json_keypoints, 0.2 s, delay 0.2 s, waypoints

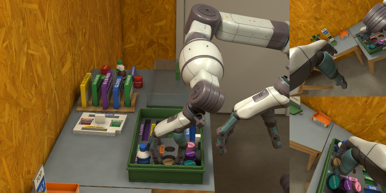R 731 248 73, -1 0 -100, 95 -31 -1, 42, tips 21 27 153, 30 88 154, 6 89 155. L 544 500 273, 0 0 -100, -100 0 0, 119, tips 21 14 152, 30 -130 154, 6 -130 154. Base. Camera 848 1505 913, -3 -90 -44, -100 5 -2
{"right": {"points": [731.6, 248.2, 192.6, 701.5, 257.9, 72.8, 760.1, 238.7, 72.4], "thumb": [21.3, 26.7, 153.3], "index": [30.2, 88.1, 154.4], "middle": [5.9, 89.4, 154.8]}, "left": {"points": [543.9, 499.7, 393.0, 474.3, 499.7, 273.0, 613.3, 499.7, 272.9], "thumb": [21.5, 13.7, 151.9], "index": [29.9, -129.6, 153.6], "middle": [5.8, -130.1, 154.5]}, "base": [0.0, 0.0, 0.000]}

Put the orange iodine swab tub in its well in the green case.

{"right": {"points": [734.8, 240.2, 229.6, 704.6, 249.8, 109.8, 763.4, 230.6, 109.4], "thumb": [21.5, 26.6, 153.3], "index": [30.2, 88.9, 154.4], "middle": [6.0, 89.2, 154.8]}, "left": {"points": [544.2, 498.8, 393.0, 474.7, 498.9, 273.1, 613.7, 498.7, 273.0]}, "base": [-0.4, -0.4, 0.000]}
